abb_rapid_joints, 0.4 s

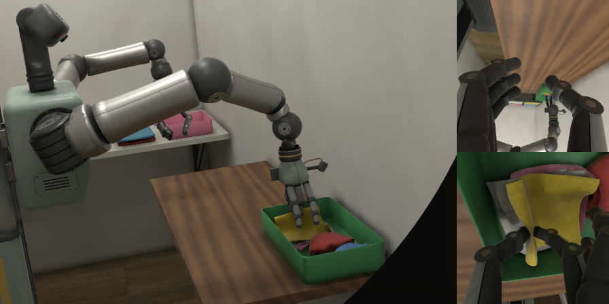R joints 111 14 -130 74 -67 25 -120, 633 -179 62, 0 -11 -99, -5 -99 11, 0, tips 0 -12 145, 23 78 145, 0 6 146, -23 77 145. L joints 136 76 -129 94 -84 44 -71, 459 404 190, 0 -58 -82, 100 0 0, 33, tips 0 27 145, 23 -24 147, 0 -25 147, -23 -24 147. Torso joints 647. Base. Camera 53 -1603 686, 27 92 -27, 95 -30 -9
T_ROB_R: MoveAbsJ [111.0,14.0,-130.1,73.9,-67.4,25.5,-120.1], vmax, fine, tool0;
T_ROB_R: g_MoveTo 0.2;
T_ROB_R: Set_thumb [0.0,-11.8,144.6];
T_ROB_R: Set_index [23.0,78.1,144.7];
T_ROB_R: Set_middle [0.0,6.0,146.3];
T_ROB_R: Set_ring [-23.0,77.4,145.1];
T_ROB_L: MoveAbsJ [135.6,76.0,-128.5,93.6,-84.4,44.2,-71.2], vmax, fine, tool0;
T_ROB_L: g_MoveTo 33.4;
T_ROB_L: Set_thumb [0.0,26.5,144.7];
T_ROB_L: Set_index [23.0,-24.5,146.7];
T_ROB_L: Set_middle [0.0,-24.5,146.7];
T_ROB_L: Set_ring [-23.0,-24.3,146.6];
Set_torso [646.7];
Set_base [0.0,0.0,0.0];

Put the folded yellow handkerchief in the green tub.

T_ROB_R: MoveAbsJ [111.0,16.8,-129.2,75.1,-65.7,25.6,-120.6], vmax, fine, tool0;
T_ROB_R: g_MoveTo 0.0;
T_ROB_R: Set_thumb [0.0,-10.9,143.7];
T_ROB_R: Set_index [23.0,95.1,135.7];
T_ROB_R: Set_middle [0.0,6.0,145.3];
T_ROB_R: Set_ring [-23.0,91.4,137.1];
T_ROB_L: MoveAbsJ [135.6,76.0,-128.5,93.6,-84.3,44.2,-71.2], vmax, fine, tool0;
T_ROB_L: g_MoveTo 33.6;
T_ROB_L: Set_thumb [0.0,25.9,144.6];
T_ROB_L: Set_index [23.0,-23.7,146.6];
T_ROB_L: Set_middle [0.0,-24.7,146.6];
T_ROB_L: Set_ring [-23.0,-24.0,146.5];
